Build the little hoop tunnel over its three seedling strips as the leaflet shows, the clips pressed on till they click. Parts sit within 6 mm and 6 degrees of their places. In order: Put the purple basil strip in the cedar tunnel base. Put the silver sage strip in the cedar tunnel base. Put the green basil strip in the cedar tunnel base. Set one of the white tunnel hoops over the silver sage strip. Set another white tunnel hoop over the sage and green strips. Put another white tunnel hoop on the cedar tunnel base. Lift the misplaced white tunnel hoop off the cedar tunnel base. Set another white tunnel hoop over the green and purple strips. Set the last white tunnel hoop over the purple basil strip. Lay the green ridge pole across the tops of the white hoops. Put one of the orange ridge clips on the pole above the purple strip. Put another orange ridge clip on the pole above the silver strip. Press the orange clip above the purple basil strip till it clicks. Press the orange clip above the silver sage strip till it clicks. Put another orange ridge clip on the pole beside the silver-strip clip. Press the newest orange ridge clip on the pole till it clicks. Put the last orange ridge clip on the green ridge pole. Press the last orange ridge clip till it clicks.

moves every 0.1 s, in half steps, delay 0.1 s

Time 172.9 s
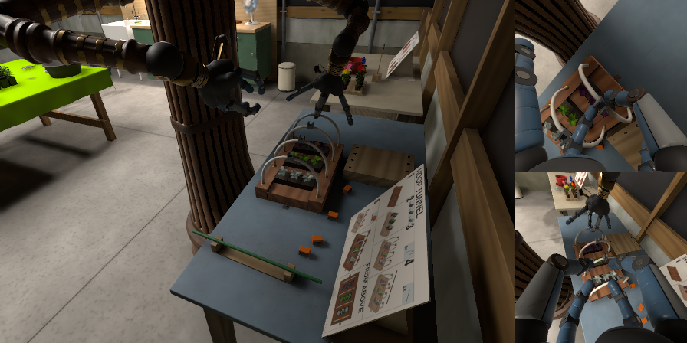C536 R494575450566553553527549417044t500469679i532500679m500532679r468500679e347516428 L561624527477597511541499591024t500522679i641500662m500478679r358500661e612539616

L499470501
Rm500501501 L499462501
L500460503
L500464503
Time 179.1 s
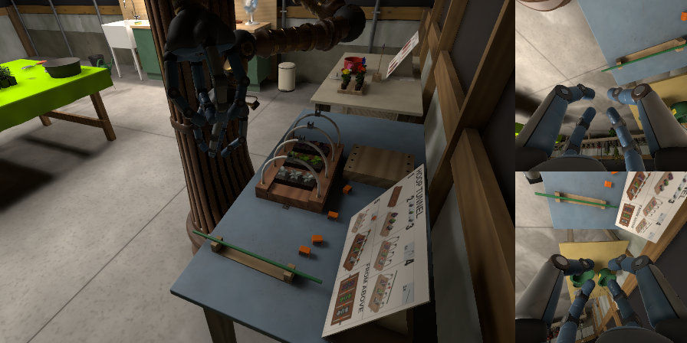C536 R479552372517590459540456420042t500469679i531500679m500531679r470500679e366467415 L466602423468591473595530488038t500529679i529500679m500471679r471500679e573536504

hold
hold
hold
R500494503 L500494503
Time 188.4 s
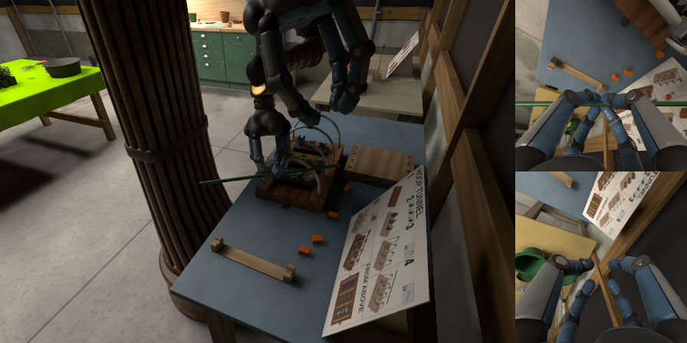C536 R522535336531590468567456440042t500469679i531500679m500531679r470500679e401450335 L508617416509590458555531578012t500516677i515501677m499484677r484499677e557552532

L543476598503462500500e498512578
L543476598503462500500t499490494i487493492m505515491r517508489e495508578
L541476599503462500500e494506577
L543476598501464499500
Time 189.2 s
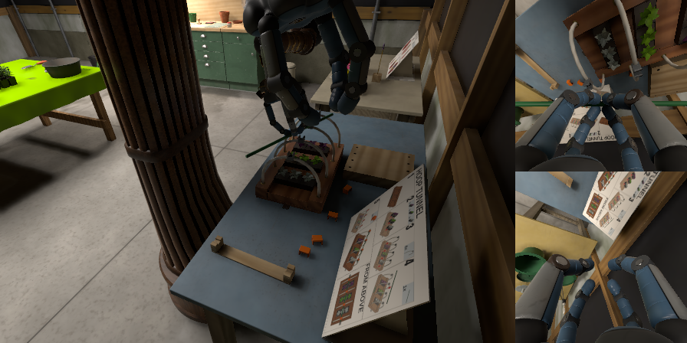C536 R522535336531590468567456440042t500469679i531500679m500531679r470500679e401450335 L529606458529590468506531595012t500516677i515501677m499484677r484499677e555554570

L544486599503468500500
L544500599503468500500
L539526589503470500500
L532548574503472500500t499489494i487491492m506514491
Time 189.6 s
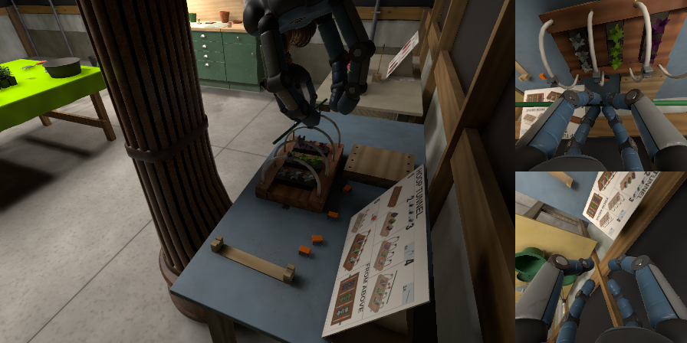C536 R522535336531590468567456440042t500469679i531500679m500531679r470500679e401450335 L539604478535591477483531594012t500516677i515501677m499484677r484499678e550551590

L520556546501480499500t499491495i490491494m506512493r515509491
L506550520501488499500t499490494i488491493m506514492r517509490
L500528506t499489494i487491492
L499508501t499489494
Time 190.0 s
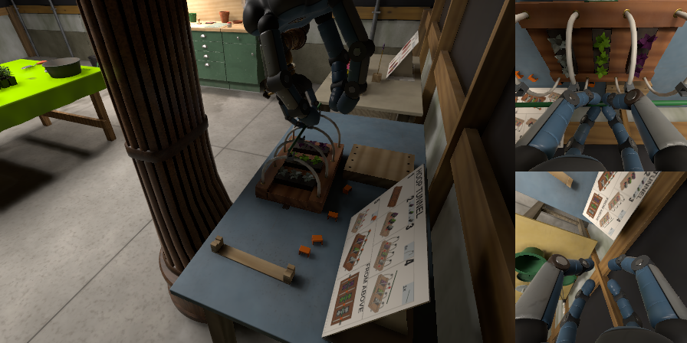C536 R522535337530590468567456440042t500469679i531500679m500531679r470500679e401450335 L542615487538591482471530591013t500516677i515500677m499484677r484499678e544552599

L500500503500498500500t499491495i490491494m506512493r515509491
L499498504t498493496i492493496m507509495r512508493
L499498504500500500500t498493496
L497500503t498493496
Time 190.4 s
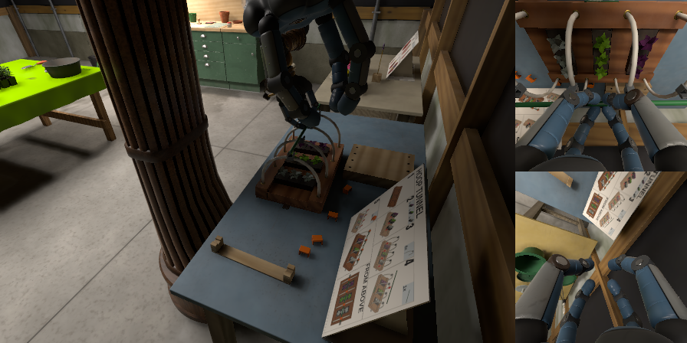C536 R522535336530590468567456440042t500469679i531500679m500531679r470500679e401450335 L542616486539591483470530591013t500516677i515500678m499483677r483499678e544552599

L496508504501500499500t498493496
L493516504503502500500t498493496i491493495
L494518503t498493496
L497516503501500499500t498493496
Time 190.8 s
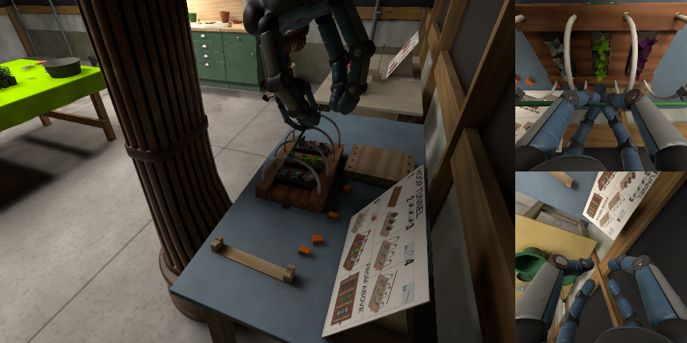C536 R522535336530590468567456440042t500469679i531500679m500531679r470500679e401450335 L542618487539591484471529591013t500516678i516501678m499483677r483499678e544553598

L499514504t498493496
L499512504t498493496
Lt498493496
Lt498493496
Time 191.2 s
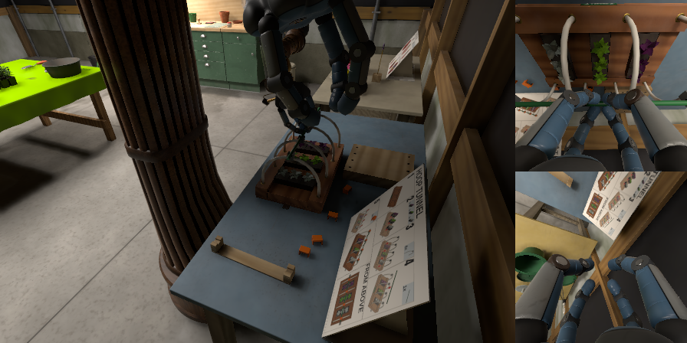C536 R522535336530590468567456440042t500469679i531500679m500531679r470500679e401450335 L542621487539591484471529591013t500516678i516501678m499483677r483499678e543553598

Lt498493496
Lt498493496
L499500501t499494497i493496496m504507496r509504495
Lt500498499i498498499m502502499r503502499
Lt500501500i501500500m500499500r499500500
Lt500501500i502500500
Lt500502500i502499500m501498500r498501499
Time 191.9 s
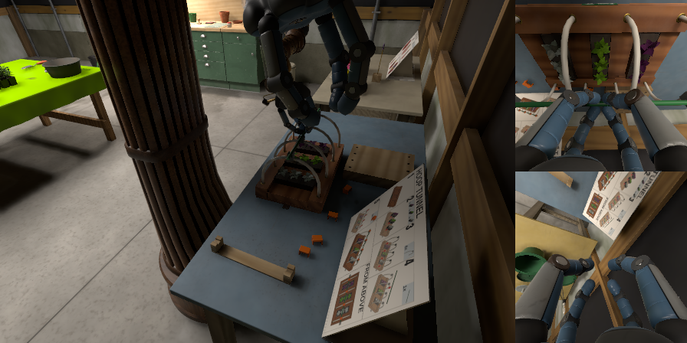C536 R522535336530590468567456440042t500469679i531500679m500531679r470500679e401450335 L542621487539591484471529591015t500517678i516501678m498482678r482499678e543553598

Lt500503500i503499500m501498500
Lt500506500i508499500m501493500r494501500
Lt500511501i511499501m501489501r490501501
Lt500508501m501491501
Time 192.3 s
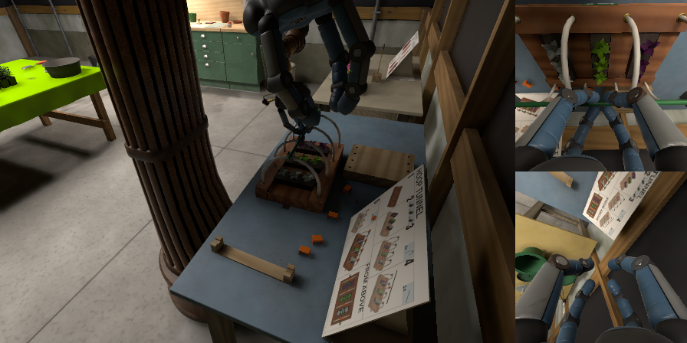C536 R522535336530590468567456440042t500469679i531500679m500531679r470500679e401450335 L542621487539591484471529591022t500521678i520501678m499480678r480499678e543553598

Lm501495501
R499500504 L499496504t500501500
R500518511499494504500 L499484504
R502540521499486507500 L501470501499500501500t500502500i502500500m500498500r498500500
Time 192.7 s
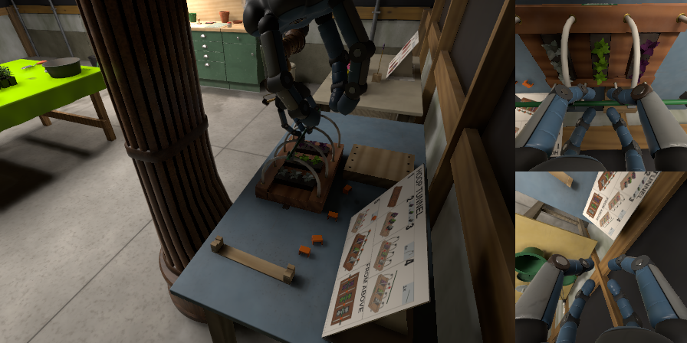C536 R522535336530590468567456440042t500469679i531500679m500531679r470500679e401450335 L542621487539591484471529591038t500529679i529500679m500471679r471500679e543553598

R504564531496478510500e534526488 L518458487497496506500
R504582537495470511500e541532486 L537454472498492511500e515500478
R505588538493466513500e542540485 L559470454495492514500
R505586538493464510500e539542487 L576492440489490514500
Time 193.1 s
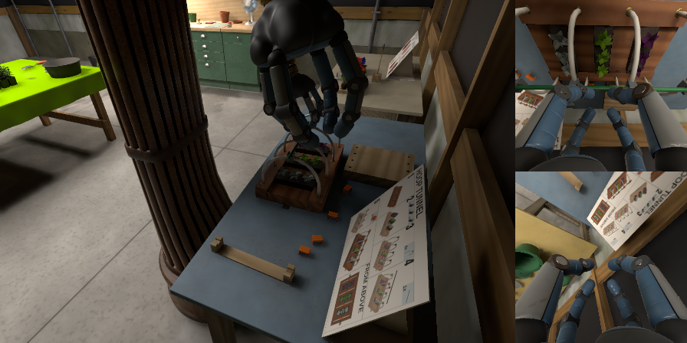C536 R522548342529591471579460453042t500469679i531500679m500531679r470500679e407455333 L546613484536592484467528590041t500530679i530500679m500470679r470500679e545553596

R504584539490464507500e535542489 L580508435485488510500
R501580537489466506500e534542490 L580516438480486506500
R501576537489466506500e534542490 L577530441482486502500
R501574537489466506500e539542493 L572544444486486500500
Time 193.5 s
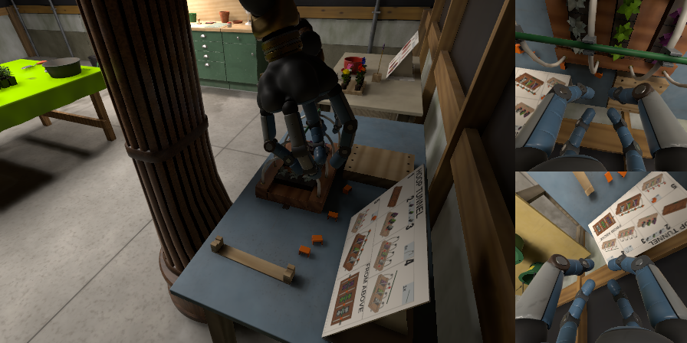C536 R524568349530591472591464478042t500469679i531500679m500531679r470500679e414464330 L562614469529593478456533584042t500530679i530500679m500469679r469500679e546556589

R502576535490466507500e539538493 L561564450496484507500
R504576534490466507500e542540496 L550580459508484515500
R504574531490466507500e545538499 L536586471513484521500
R504572531490464507500 L523586481516486524500
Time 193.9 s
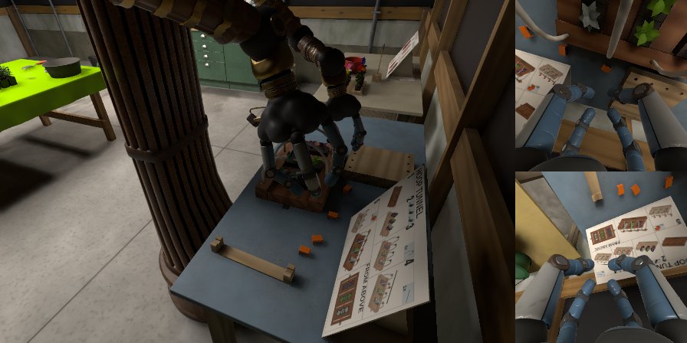C536 R525585356532591473595468506042t500469679i531500679m500531679r470500679e422473329 L576627458524595480445530578042t500530679i530500679m500469679r469500679e546561575

R502570535490464507500 L517586488518488525500
R502572535489466509500 L511586494518488525500e515500420
R501572534489466509500 L506576497513490521500e509500435
R502572532490466507500 L503562500507492513500e501502452
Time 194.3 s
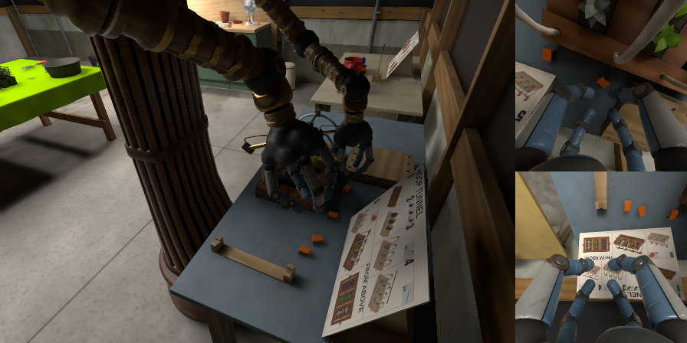C536 R526601363534591475591475533042t500469679i531500679m500531679r470500679e432482329 L580647455506600496433507574042t500530679i530500679m500469679r469500679e549562558

R504572534493466510500 L499536501503494506500
R504572534493466513500 L499510504
R504568531498468517500e553538514
R504566528501470520500e539550514
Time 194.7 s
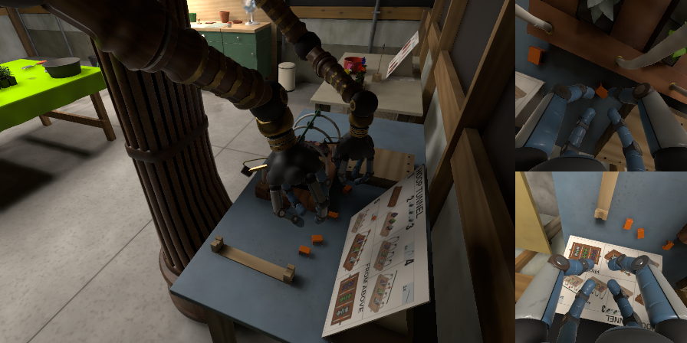C536 R528618369533592478581485557042t500469679i531500679m500531679r470500679e443489331 L580655454500600500429500571042t500530679i530500679m500469679r469500679e549562552

R505564527504472523500e530556515
R505562527506474525500e529558516
R505558527508474524500e529558519
R507560528511474524500e539552523
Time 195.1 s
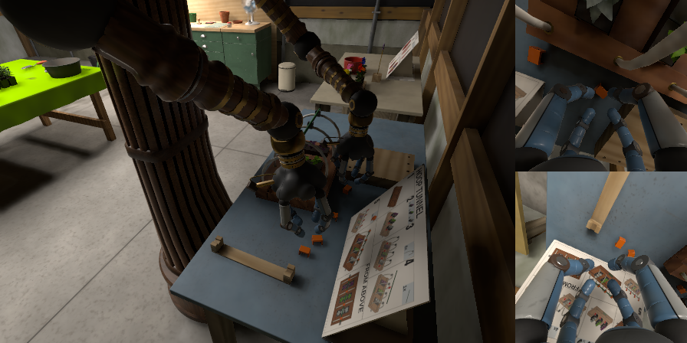C536 R529633375521597486568496573042t500469679i531500679m500531679r470500679e450501334 L580655454500600500430500571042t500530679i530500679m500469679r469500679e549562552

R507562528511474524500e540556527
R507566528511474521500e545556531
R504564528509476517500e538554530
R502552524506480511500e515560528
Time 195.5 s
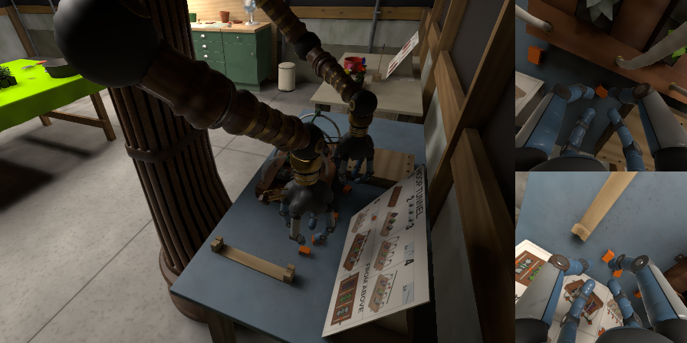C536 R530648381505600497552500585042t500469679i531500679m500531679r470500679e457512339 L580655454500600500430500571042t500530679i530500679m500469679r469500679e549562552

R499528516503488506500e499546518
hold
R499498501
hold
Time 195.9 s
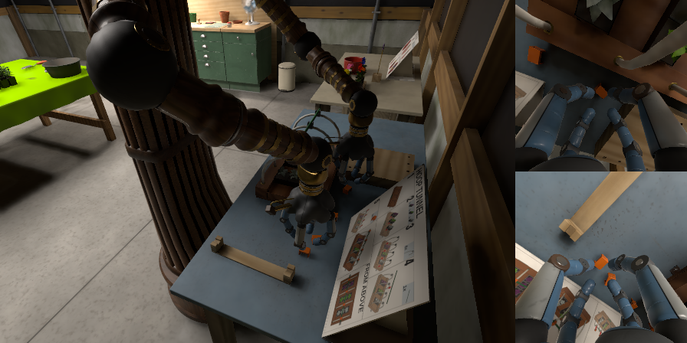C536 R530655384500600500544500590042t500469679i531500679m500531679r470500679e459521342 L580655454500600500430500571042t500530679i530500679m500469679r469500679e548562552

hold
hold
R500498503 L500498503
L500498503
